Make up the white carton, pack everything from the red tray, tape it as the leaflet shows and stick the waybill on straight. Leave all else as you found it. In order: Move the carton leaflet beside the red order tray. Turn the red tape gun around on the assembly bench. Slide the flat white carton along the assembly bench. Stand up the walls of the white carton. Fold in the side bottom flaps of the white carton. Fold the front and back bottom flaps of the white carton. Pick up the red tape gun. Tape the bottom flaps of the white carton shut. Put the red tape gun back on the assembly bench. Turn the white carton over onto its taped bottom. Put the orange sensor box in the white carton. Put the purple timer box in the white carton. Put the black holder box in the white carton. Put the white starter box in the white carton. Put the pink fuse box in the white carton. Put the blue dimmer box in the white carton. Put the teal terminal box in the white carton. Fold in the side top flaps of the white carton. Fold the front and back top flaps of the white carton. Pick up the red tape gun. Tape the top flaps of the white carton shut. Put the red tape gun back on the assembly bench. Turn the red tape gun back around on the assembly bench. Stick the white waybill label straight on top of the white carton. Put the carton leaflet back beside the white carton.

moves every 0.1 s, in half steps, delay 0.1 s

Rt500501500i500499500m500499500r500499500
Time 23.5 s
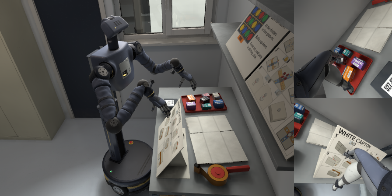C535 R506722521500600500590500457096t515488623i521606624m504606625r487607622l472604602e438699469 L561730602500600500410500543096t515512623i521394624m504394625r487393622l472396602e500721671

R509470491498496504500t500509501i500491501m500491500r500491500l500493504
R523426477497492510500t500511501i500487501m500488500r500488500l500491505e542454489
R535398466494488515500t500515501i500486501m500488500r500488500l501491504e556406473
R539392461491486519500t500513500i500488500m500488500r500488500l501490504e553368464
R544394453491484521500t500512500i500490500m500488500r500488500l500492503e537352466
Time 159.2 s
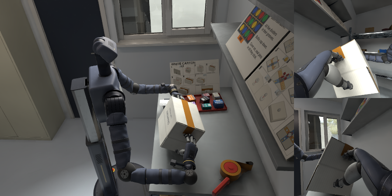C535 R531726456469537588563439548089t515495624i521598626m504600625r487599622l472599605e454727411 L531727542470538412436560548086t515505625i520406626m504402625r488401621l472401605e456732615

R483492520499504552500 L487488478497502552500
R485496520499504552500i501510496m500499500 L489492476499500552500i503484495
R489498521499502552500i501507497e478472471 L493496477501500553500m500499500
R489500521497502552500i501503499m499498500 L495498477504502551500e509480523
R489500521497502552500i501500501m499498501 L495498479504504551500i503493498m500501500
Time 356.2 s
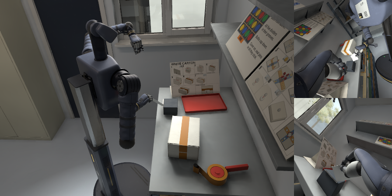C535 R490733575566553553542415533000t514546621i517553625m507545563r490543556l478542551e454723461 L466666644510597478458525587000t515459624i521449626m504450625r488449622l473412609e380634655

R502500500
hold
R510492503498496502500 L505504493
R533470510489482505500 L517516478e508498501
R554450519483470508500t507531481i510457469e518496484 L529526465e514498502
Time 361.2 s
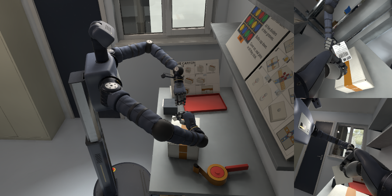C535 R529708488451544575512418556000t514546622i517553625m507545563r490543556l478542551e502658410 L534713527498597476507524597000t515459624i521449626m504450625r488449622l473412609e494648622

R501498506 L499498506
hold
L499500504
hold
hold
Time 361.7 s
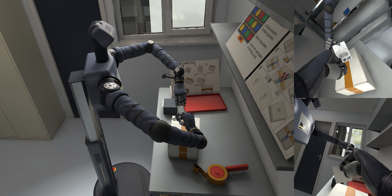C535 R529707489451544575512418556000t514546622i517553625m507545563r490543556l478542551e501658410 L534713527498597475508525597000t515459624i521449626m504450625r488449622l473412609e494648621

hold
hold
hold
R501508510500510512500 L500504500
R503516521501518522500 L502506500
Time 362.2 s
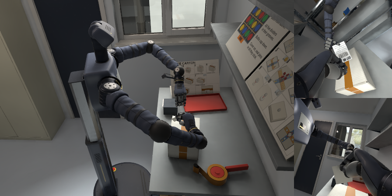C535 R529709490452541578519419555000t514546622i517553625m507545563r490543556l478542551e501658410 L534713527498597475508525597000t515459624i521449626m504450625r488449622l473412609e494648621

R503520525501522526500 L502508500
R503518527500524528500 L504508501
R503518525500524528500t510529484i512456466 L504510501
R503518525503522527500 L502508500
R501520524503522527500 L502508500
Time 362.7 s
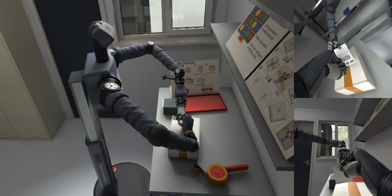C535 R530713497460529587550427547000t515545622i516553625m507545563r490543556l478542551e499663409 L535715527498597475508525597000t515459624i521449626m504450625r488449622l473412609e494650621

R501524522501520524500 L502508500
R499530510500514514500
R498534498
R498536488
R496534481498500500500
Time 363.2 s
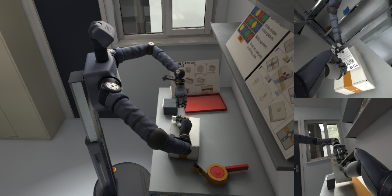C535 R530720498465525590560432542000t515545622i516553625m507545563r490543556l478542551e498669410 L535716527498597475508525597000t515459624i521449626m504450625r488449622l473412609e495651621

R495532479496500501500
R495528479496500501500e503502504 L500500500
R494526481496500499500e503504504
R496522483496500499500
R497514490
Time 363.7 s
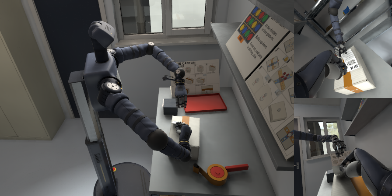C535 R529728493465528589560433544000t515545622i516553625m507545563r490543556l478542551e497671410 L535716527498597475508525597000t515459624i521449626m504450625r488449622l473412609e495651620

hold
hold
hold
hold
R500502500500496498500 L495526475
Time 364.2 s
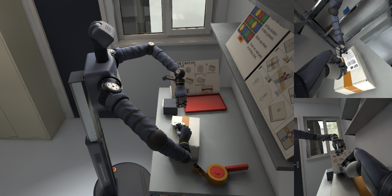C535 R529729492465528589560434545000t515545622i516553625m507545563r490543556l478542551e497671410 L535717526498597475508525597000t515459624i521449626m504451625r488449622l473412609e495651620

R500502498502492498500 L488552450
R502504496502492498500 L488564440e522530452
R502504496502494498500 L489562444
L490560454
L492554469
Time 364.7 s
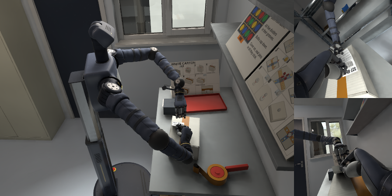C535 R529729492461528588557432547000t515545622i516553625m507545563r490543556l478542551e499673413 L532732513498597476508524597000t515459624i521449626m504451625r488449622l473412609e499660610

L496542485
L499528496
L500514500500498500500
Lt501491497i499507497m500502499
Lt502485494i499512495m501504498
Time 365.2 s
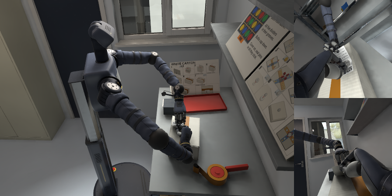C535 R529729492461528588556432547000t515545622i516553625m507545563r490543556l478542551e499673413 L532737511498597475507525597000t515456623i521448626m504450625r488449622l473412609e499665607

Lt502483493i499513495m501505498l500501500
Rt507523488i508464477 Lt502484493i499512495
Rt502508497i502487495 Lt502486493i498511495m500504498
Rt500499500i500501500 Ll500501500
R500500498t500498500i500502500 Lt501487493
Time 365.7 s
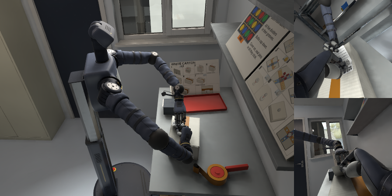C535 R529729492461528588556432547000t514544622i516554625m507545563r490543556l478542551e499673413 L532738512498597475507525597000t515455622i523449626m504451625r488449622l473413609e499665607

Rt501497500i500503500
Rt501496500i500504499
Rt501489501i499508500m500500502r500498504l501498502 Lt502486494
Rt502487502m500499507r500499504l500499503
Rt502486502m500499505r500498507l501498506 Li497511495
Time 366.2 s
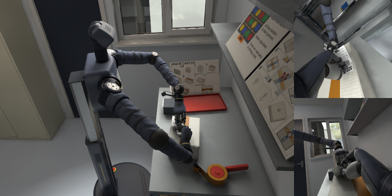C535 R529729492461528588557432547006t515533624i516563625m507544567r490541559l478541553e499673413 L532738511498597475507525597000t515455622i523449625m504451624r488449622l473414609e499665607

Rt502489501l500499504
Rt501493501m500499504r500500504
Rt501496501r500500502l500500502
R501500496t501499501r500500502
R498500482t501500501m499500502 Li500513495
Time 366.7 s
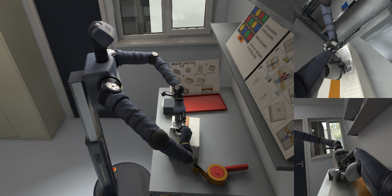C535 R529729491461528588556432547014t515524625i516563625m507542572r490541565l478540558e499672412 L532738511498597475507525597000t514455622i520448626m504451625r488449622l473414609e499665607

R496502467t501502500m499501502r500500502l500500501
R495502457t502504500 L500502500
R496500453t503504499
R493496449t501504499l501500501 L500502502
R485490448 Lt502487495i497513495m501506498r500504500
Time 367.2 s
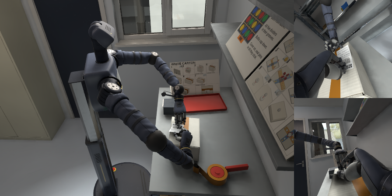C535 R527729479461528588557432547010t516529624i516563625m506543574r490541566l479539559e495671409 L532738511498597475507525597000t514455622i522449626m504451624r488449622l473414609e499665607

R479482443t499502500 Lt502489496i498511496m500503499r500502500
R477478443 Lt502487495i498510495m500503498r500499500
R485486462 Lt503486494i499511495m500503498
Lt503485494i498511495m501504498
Lm501504498
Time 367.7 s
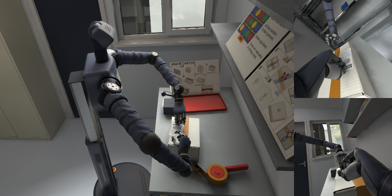C535 R523726470461528588557432547008t515530624i516563625m506543574r490541566l479539560e490667402 L532738511498597475507525597000t514454622i521448626m504451625r488449622l473414609e499665607

hold
R500500500
Lt502494497i499508497m500502499
L500502500t501503500i500503499m499500500
L499502496t500503500m499499500
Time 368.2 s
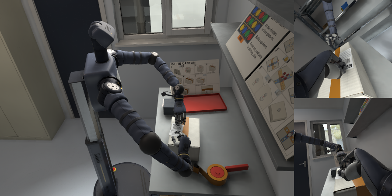C535 R523726470461528588557432547008t515530624i516563625m506543574r490541566l479539560e490667402 L532738511498597475507525597000t514456622i521448626m504451625r488449622l473414609e499665607

L499502494i500503499
L499504494t501498499i500504499m500501500
L499504494t502490496i499507497m501503499
Lt502485493i499513495m501507498r500504500
hold
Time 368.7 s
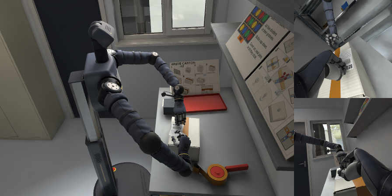C535 R523726470461528588556432547008t515530624i516563625m506543574r490541566l479539560e490667403 L532738510498597476507524597000t514457622i523451625m504452625r488450622l473414609e499665606

Lt502486494
L499504496t503484494
R496496487 L499496496m501505498
R486486464 L498484498i496508496
R477476445 L491474491i496506497m501502498r500496500e506472501
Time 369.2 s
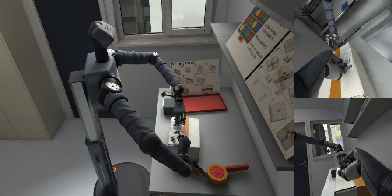C535 R522724465461528588557432547008t515530624i516563625m506543574r490541566l479539560e488666401 L532736510498597476507525597000t514455622i524452625m504452625r488453622l473414609e500664606

R469472440 L478474483500500498500t503487495
R463472443 L459482471501498496500t503486494i496509496
R463474445 L441492456499498496500m500504497
R463474445 L432498447499498496500
R465474445 L431500445499498494500
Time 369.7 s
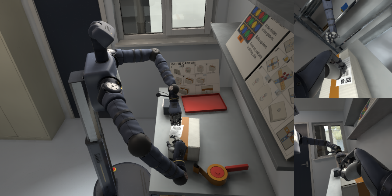C535 R512717450461528588557432547008t515530624i516563625m506543574r490541566l479539560e478659393 L518733499502597475506525597000t513454622i520449626m503450625r488449622l473414609e502655602

R470478454502498500500 L438508448t503490496i500509496m501504498
R481488473 L455520456t502499500i501504499m500501500
R493496491 L478526469t502503500i501502499m500500501
L498524482t501503500i500502499
L509516491i500502499
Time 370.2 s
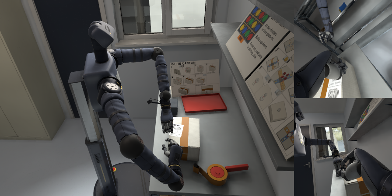C535 R509714445460527588556432547008t515530624i516563625m506543574r490541566l479539560e473657390 L511738490503597475506525597000t513458622i521451625m503450626r488449622l473414609e506651590

L508506497t501500500m500500499
L508498497i501498501
L508498497
L508500499
L510500499
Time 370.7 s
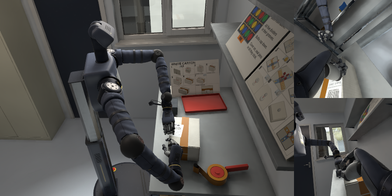C535 R508714445460527588556432547008t515530624i516563625m506543574r490541566l479539560e473657390 L512738489503597475506525597000t513458622i522450626m503450625r488449622l473414609e506654590

R502500500 L512498500
L510498499m501501500
L506500501
Li499501500
hold
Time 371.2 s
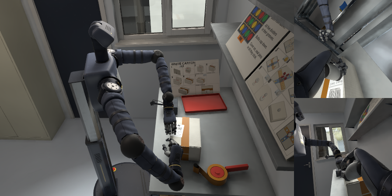C535 R509714445460527588556432547008t515530624i516563625m506543574r490541566l479539560e473657390 L515738489503597475506525597000t513458622i522450626m504449625r488449622l473414609e505655591

hold
Lt501499500
hold
L498500500500500498500
L492496499499498494500
L486494500498498488500
L484496500497498477500i500502499e509440463
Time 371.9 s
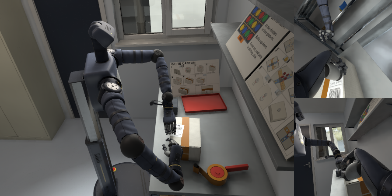C535 R509714445460527588556432547008t515530624i516563625m506543574r490541566l479539560e473657390 L514737489507596474506525597000t513458623i522449626m504449626r488449622l473414609e506650588

L482504498494500469500e507440448
Re498500500 L486508498494498465500e503452444
L486508498494498465500e501474448
L488510500495498463500e499496460
L490508499494498465500e501516480
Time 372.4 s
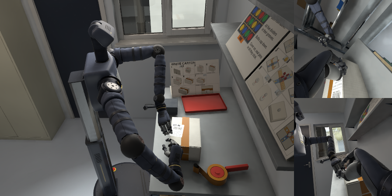C535 R509714445460527588556432547008t515530624i516563625m506543574r490541566l479539560e473657390 L511738489534589470513527595000t513458623i522450625m504449626r488449622l473414609e507640576

L496514499497498477500e501528492
L504516499497500490500e502528502
L508512497e500522512
L506504497e500518516
L506500499e500510516
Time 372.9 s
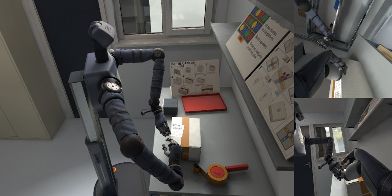C535 R509714445460527588556432547008t515530624i516563625m506543574r490541566l479539560e473657390 L512741488547582468516528595000t513458623i522450625m504449626r488449622l473414609e507647577

L506500501e500510516
L506500501e500510516
Re500498500 L506500499e498512514
Le499508508
hold
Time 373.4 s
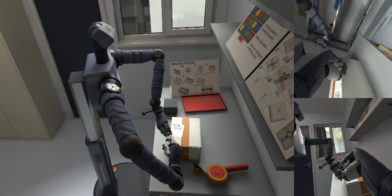C535 R509714445460527588556432547008t515530624i516563625m506543574r490541566l479539560e473657390 L513741488546582468516528595000t513458623i522450625m504450625r488449622l473414609e507649580

hold
hold
L488502500500498498500e500502498
L478504499501498496500e500510500
L476512499t501498500e498524502
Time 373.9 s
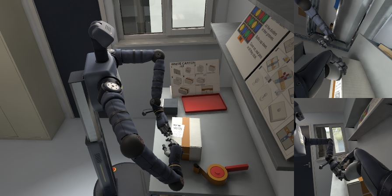C535 R509714445460527588556432547008t515530624i516563625m506543574r490541566l479539560e473657390 L511742488548582468516528595000t513458623i522450625m504450626r488449622l473414609e507651580

L486516498500498498500e497528506
L494520499e497528508
L500520500e495532505
L506512499t501499500e496522514
L506504499e496516512
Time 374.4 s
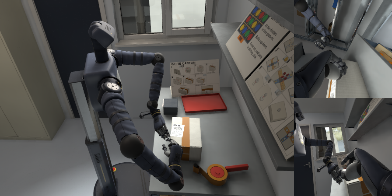C535 R509714445460527588556432547008t515530624i516563625m506543574r490541566l479539560e473657390 L509746487549581469515527595000t513457623i522449625m504449626r488449622l473414609e506658582

L504498499e498506512
L502492500e498504512
L500490500e498504512
L500490500e498502512
Le499502506
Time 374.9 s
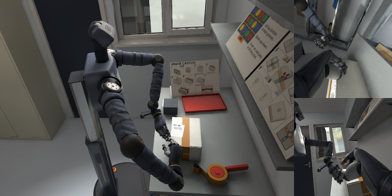C535 R509714445460527588556432547008t515530624i516563625m506543574r490541566l479539560e473657390 L510745487549581469515527595000t513457623i522449625m504449626r488449622l473414609e505659585

hold
hold
hold
L494488503500500502500
L489476505501500508500
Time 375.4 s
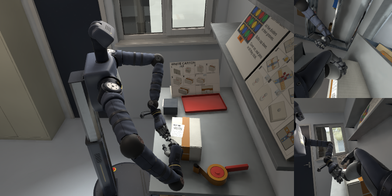C535 R509714445460527588556432547008t515530624i516563625m506543574r490541566l479539560e473657390 L509742487548582469515528595000t513457623i522449625m504449626r488449622l473414609e506659585

L502474502502500518500
L520474501504500529500
L532474502506500535500
L534474502506500535500
L532474500504500535500
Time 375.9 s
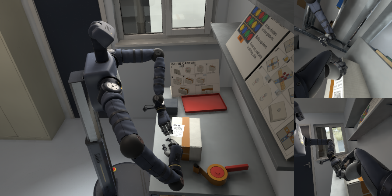C535 R509714445460527588556432547008t515530624i516563625m506543574r490541566l479539560e473657390 L515736488524593472507527596000t513457623i522449625m504449626r488449622l473414609e506649587

L532474500504500535500
L532478500504500533500
Re500502500 L534486500504500531500e500506498
L530506500503500521500e498530502
L524528501e498544500
